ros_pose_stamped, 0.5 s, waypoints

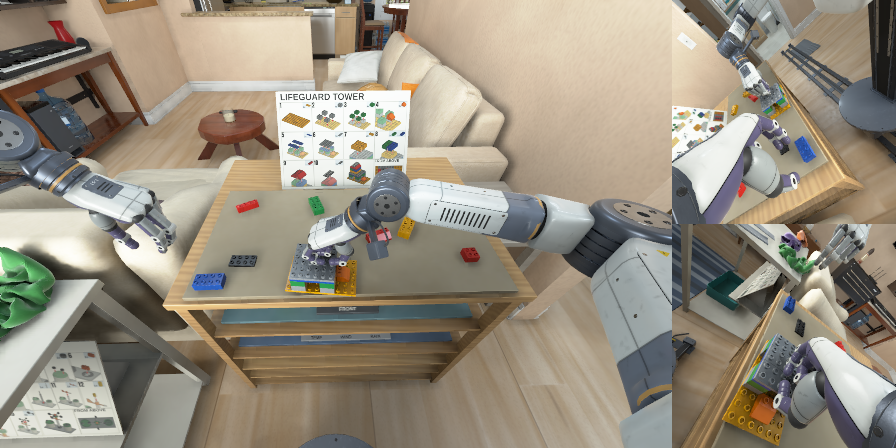R 460 19 65, 2 2 -100, 8 100 2, 0, tips 17 36 102, 19 58 104, 7 43 68, -10 41 61, -21 40 55. L 436 353 164, 0 0 -100, 0 100 0, 43, tips 15 -18 124, 24 -76 126, 7 -76 125, -10 -40 66, -21 -40 59. Base. Head 0 45. Camera 129 0 522, 71 0 -70, 0 -100 0
right_pose: {position: {x: 0.4598, y: 0.0194, z: 0.0652}, orientation: {x: 0.042, y: 0.999, z: 0.009, w: 0.007}}
right_gripper: {position: 0.0000}
right_thumb: {thumb_x: 0.0174, thumb_y: 0.0360, thumb_z: 0.1024}
right_index: {index_x: 0.0188, index_y: 0.0585, index_z: 0.1041}
right_middle: {middle_x: 0.0068, middle_y: 0.0435, middle_z: 0.0679}
right_ring: {ring_x: -0.0098, ring_y: 0.0405, ring_z: 0.0606}
right_little: {little_x: -0.0213, little_y: 0.0400, little_z: 0.0548}
left_pose: {position: {x: 0.4359, y: 0.3526, z: 0.1641}, orientation: {x: -0.002, y: -1.000, z: 0.001, w: 0.000}}
left_gripper: {position: 0.0428}
left_thumb: {thumb_x: 0.0146, thumb_y: -0.0179, thumb_z: 0.1244}
left_index: {index_x: 0.0239, index_y: -0.0758, index_z: 0.1257}
left_middle: {middle_x: 0.0067, middle_y: -0.0756, middle_z: 0.1249}
left_ring: {ring_x: -0.0100, ring_y: -0.0405, ring_z: 0.0664}
left_little: {little_x: -0.0210, little_y: -0.0396, little_z: 0.0595}
base: {forward: 0.0000, left: 0.0000, turn_left: 0.000}
head: {pan: 0.001, tilt: 0.785}

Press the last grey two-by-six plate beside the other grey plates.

right_pose: {position: {x: 0.4595, y: 0.0168, z: 0.0728}, orientation: {x: 0.041, y: 0.999, z: 0.003, w: 0.003}}
right_gripper: {position: 0.0027}
right_thumb: {thumb_x: 0.0175, thumb_y: 0.0330, thumb_z: 0.1061}
right_index: {index_x: 0.0184, index_y: 0.0609, index_z: 0.1076}
right_middle: {middle_x: 0.0058, middle_y: 0.0435, middle_z: 0.0738}
right_ring: {ring_x: -0.0098, ring_y: 0.0397, ring_z: 0.0655}
right_little: {little_x: -0.0213, little_y: 0.0390, little_z: 0.0588}
left_pose: {position: {x: 0.4381, y: 0.3528, z: 0.1635}, orientation: {x: -0.002, y: -1.000, z: 0.001, w: 0.002}}
left_gripper: {position: 0.0427}
left_thumb: {thumb_x: 0.0147, thumb_y: -0.0173, thumb_z: 0.1244}
left_index: {index_x: 0.0245, index_y: -0.0763, index_z: 0.1257}
left_middle: {middle_x: 0.0067, middle_y: -0.0754, middle_z: 0.1249}
left_ring: {ring_x: -0.0100, ring_y: -0.0401, ring_z: 0.0658}
left_little: {little_x: -0.0208, little_y: -0.0396, little_z: 0.0593}
base: {forward: 0.0001, left: -0.0001, turn_left: -0.001}
